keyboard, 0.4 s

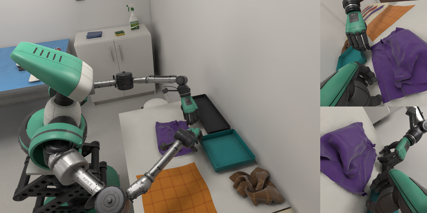R 124 759 637, 42 91 4, -4 -3 100, 26, tips 15 26 124, 21 67 125, 4 67 125, -13 68 122, -28 70 109. L 106 768 825, 5 100 1, -26 0 96, 32, tips 15 -23 125, 21 -70 125, 4 -70 125, -13 -71 122, -28 -73 109. Base. Camera 802, -3 63 78, 100 5 0

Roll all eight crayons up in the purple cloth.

R> f12 L> a2 f12 j2 x1
